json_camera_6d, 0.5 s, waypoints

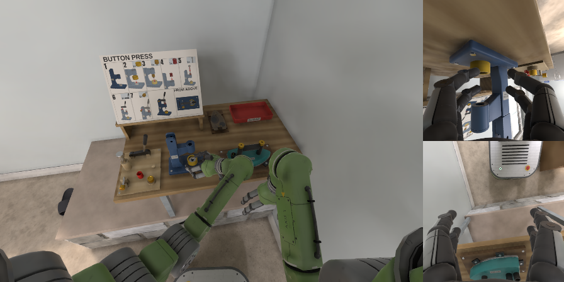R 188 228 609, 0 66 75, -100 2 -2, 126, tips 18 -74 147, 18 74 147, -18 74 147, -18 -74 147. L -76 102 772, -71 4 70, -55 59 -59, 48, tips 18 32 146, 18 -32 147, -18 -32 147, -18 32 146. Base. Camera 706, 0 -66 -75
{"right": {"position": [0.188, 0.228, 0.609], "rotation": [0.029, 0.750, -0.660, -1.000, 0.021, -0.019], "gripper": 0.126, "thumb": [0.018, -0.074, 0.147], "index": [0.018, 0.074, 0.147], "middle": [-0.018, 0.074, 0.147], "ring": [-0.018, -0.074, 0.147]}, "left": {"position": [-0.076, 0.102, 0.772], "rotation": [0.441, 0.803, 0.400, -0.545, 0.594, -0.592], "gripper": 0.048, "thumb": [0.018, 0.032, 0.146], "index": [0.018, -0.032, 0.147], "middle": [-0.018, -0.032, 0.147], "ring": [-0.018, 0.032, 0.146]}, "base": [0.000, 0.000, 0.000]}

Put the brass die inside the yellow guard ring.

{"right": {"position": [0.187, 0.228, 0.608], "rotation": [0.029, 0.751, -0.659, -1.000, 0.023, -0.017], "gripper": 0.126, "thumb": [0.018, -0.074, 0.147], "index": [0.018, 0.074, 0.147], "middle": [-0.018, 0.074, 0.147], "ring": [-0.018, -0.074, 0.147]}, "left": {"position": [-0.190, 0.137, 0.732], "rotation": [0.590, 0.736, 0.332, -0.468, 0.646, -0.602], "gripper": 0.034, "thumb": [0.018, 0.027, 0.147], "index": [0.018, -0.027, 0.147], "middle": [-0.018, -0.027, 0.147], "ring": [-0.018, 0.027, 0.147]}, "base": [0.000, 0.000, 0.000]}
